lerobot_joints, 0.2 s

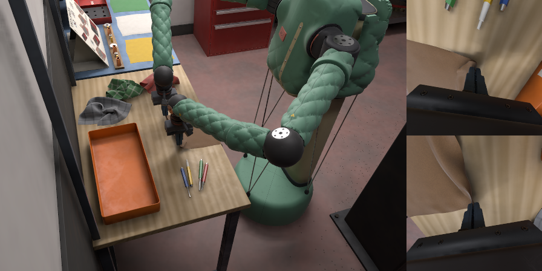R joints 96 28 -117 107 -92 65 -12, 702 -30 887, -1 0 -100, 100 0 -1, 2. L joints 89 45 -109 113 81 -72 -21, 689 167 887, -1 -1 -100, 100 0 -1, 2. Torso joints 731. Base. Camera 966 1176 2011, -25 -65 -72, -95 31 5
{"right_j1.pos": 95.8, "right_j2.pos": 27.9, "right_j3.pos": -117.1, "right_j4.pos": 106.7, "right_j5.pos": -92.3, "right_j6.pos": 64.9, "right_j7.pos": -12.0, "right_grip.pos": 2, "left_j1.pos": 88.9, "left_j2.pos": 44.6, "left_j3.pos": -109.0, "left_j4.pos": 112.7, "left_j5.pos": 81.2, "left_j6.pos": -71.8, "left_j7.pos": -20.5, "left_grip.pos": 2, "t1.pos": 731.3, "forward.pos": 0.0, "left.pos": 0.0, "turn_left.pos": 0.0}

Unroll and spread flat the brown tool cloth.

{"right_j1.pos": 95.7, "right_j2.pos": 27.9, "right_j3.pos": -117.1, "right_j4.pos": 106.6, "right_j5.pos": -92.2, "right_j6.pos": 64.9, "right_j7.pos": -12.2, "right_grip.pos": 1, "left_j1.pos": 88.9, "left_j2.pos": 44.6, "left_j3.pos": -109.0, "left_j4.pos": 112.6, "left_j5.pos": 81.2, "left_j6.pos": -71.8, "left_j7.pos": -20.6, "left_grip.pos": 0, "t1.pos": 731.3, "forward.pos": 0.0, "left.pos": 0.0, "turn_left.pos": 0.0}
